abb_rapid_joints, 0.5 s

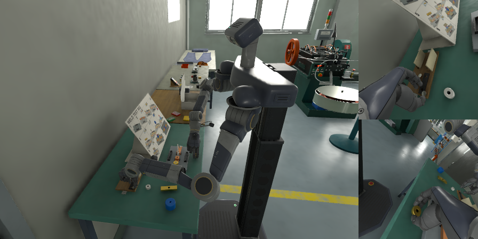R joints 70 65 -138 118 58 -32 -26, 245 -90 18, 0 0 -100, 9 100 0, 21, tips 15 29 124, 24 64 126, 6 65 125, -9 40 65, -21 39 59. L joints 49 54 -79 71 74 -56 -38, 564 192 50, 0 0 -100, -64 77 0, 25, tips 15 -27 124, 24 -67 125, 6 -67 125, -10 -40 66, -21 -39 59. Torso joints 621. Base. Camera 279 915 805, 6 -88 -47, -100 -6 -2
T_ROB_R: MoveAbsJ [69.9,64.7,-137.6,118.2,57.9,-32.0,-26.2], vmax, fine, tool0;
T_ROB_R: g_MoveTo 21.2;
T_ROB_R: Set_thumb [14.9,28.5,124.4];
T_ROB_R: Set_index [23.7,64.1,125.6];
T_ROB_R: Set_middle [6.4,65.3,125.2];
T_ROB_R: Set_ring [-9.5,40.0,64.8];
T_ROB_R: Set_little [-21.3,38.9,58.7];
T_ROB_L: MoveAbsJ [49.0,53.5,-79.1,71.2,73.8,-56.0,-37.9], vmax, fine, tool0;
T_ROB_L: g_MoveTo 25.0;
T_ROB_L: Set_thumb [15.1,-26.9,124.3];
T_ROB_L: Set_index [23.6,-66.8,125.4];
T_ROB_L: Set_middle [6.5,-67.0,125.0];
T_ROB_L: Set_ring [-10.0,-39.9,66.0];
T_ROB_L: Set_little [-21.0,-39.1,59.4];
Set_torso [621.3];
Set_base [0.0,0.0,0.0];

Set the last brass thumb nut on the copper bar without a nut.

T_ROB_R: MoveAbsJ [70.0,65.8,-136.4,120.0,58.4,-33.1,-25.5], vmax, fine, tool0;
T_ROB_R: g_MoveTo 5.2;
T_ROB_R: Set_thumb [16.9,49.6,117.1];
T_ROB_R: Set_index [21.7,53.1,121.6];
T_ROB_R: Set_middle [6.2,54.3,121.2];
T_ROB_R: Set_ring [-9.4,39.9,59.8];
T_ROB_R: Set_little [-20.4,39.5,54.8];
T_ROB_L: g_MoveTo 24.6;
T_ROB_L: Set_thumb [15.6,-26.9,124.3];
T_ROB_L: Set_index [23.3,-66.9,125.4];
T_ROB_L: Set_middle [6.1,-66.6,125.1];
T_ROB_L: Set_ring [-10.0,-40.1,65.5];
T_ROB_L: Set_little [-21.1,-39.2,58.7];
Set_base [-0.3,0.0,0.0];
